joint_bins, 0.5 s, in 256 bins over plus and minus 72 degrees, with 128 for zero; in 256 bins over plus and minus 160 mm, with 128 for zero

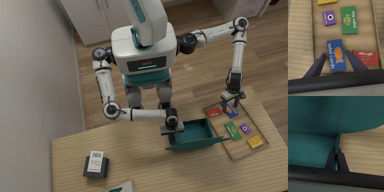R joints 79 -2 -94 80 -119 82 85, 496 83 36, 33 0 -94, 0 -100 0, 9. L joints 86 106 -109 123 -116 55 44, 339 498 24, 32 11 -94, 31 -95 0, 77. Torso joints 348. Base. Camera 709 -34 1174, -43 -1 -90, 14 99 -7

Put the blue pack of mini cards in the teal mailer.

128 128 128 128 128 128 128 1 128 128 127 128 127 127 128 74 128 128 128 128
